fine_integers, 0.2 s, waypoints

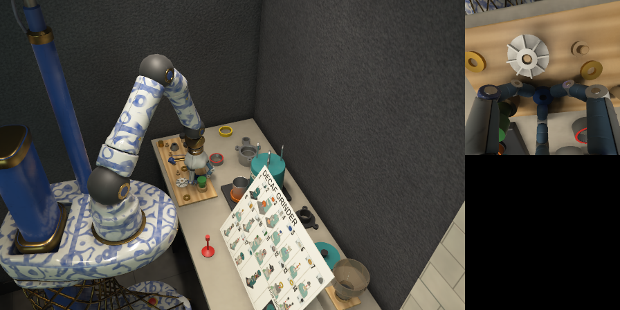R 289 330 810, 1 0 -100, 36 93 0, 28, tips 0 -22 133, 19 11 133, -19 11 133. Base. Camera 330 -799 1957, 6 74 -67, 100 -6 2
28923,33032,81003,5798,30785,-51,2763,0,-2185,13317,1902,1108,13284,-1883,1054,13308,0,0,0

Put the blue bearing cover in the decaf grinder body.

28928,33040,80953,5798,30785,-50,1228,0,-1985,13116,1502,908,12984,-1483,854,13008,0,17,0
